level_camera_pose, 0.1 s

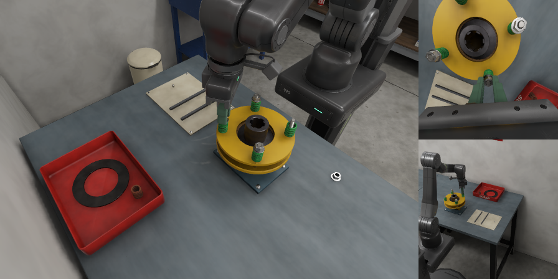R 30 414 418, 0 100 0, -31 0 -95, 16. Base. Camera 581, -1 77 64, 100 1 0
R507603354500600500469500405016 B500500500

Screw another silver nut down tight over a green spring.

R507604355500600500429500430008
